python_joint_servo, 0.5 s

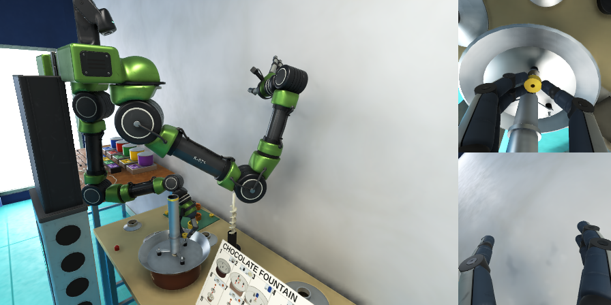R joints 32 51 116 102 -108 24, 566 -244 825, 62 73 29, 33 -58 75, 126, tips 0 -75 146, 12 74 147, -12 74 147. L joints -43 -11 116 18 -70 162, 312 -61 151, -11 -3 -99, 45 -89 -2, 19, tips 0 18 145, 12 -18 146, -12 -18 146. Torso joints 675. Base. Camera -207 -907 810, 65 71 -28, 74 -67 2
right.servo_j([0.550, 0.886, 2.020, 1.775, -1.884, 0.425])
right.gripper.move(0.126)
right.move_thumb(0.000, -0.075, 0.146)
right.move_index(0.012, 0.074, 0.147)
right.move_middle(-0.012, 0.074, 0.147)
left.servo_j([-0.757, -0.189, 2.026, 0.317, -1.226, 2.826])
left.gripper.move(0.019)
left.move_thumb(0.000, 0.018, 0.145)
left.move_index(0.012, -0.018, 0.146)
left.move_middle(-0.012, -0.018, 0.146)
torso.move(0.675)
base.move(0.000, 0.000, 0.000)

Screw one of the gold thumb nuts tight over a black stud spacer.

left.servo_j([-0.756, -0.195, 1.984, 0.323, -1.180, 2.809])
left.gripper.move(0.004)
left.move_thumb(0.000, 0.009, 0.141)
left.move_index(0.012, -0.011, 0.144)
left.move_middle(-0.012, -0.011, 0.144)
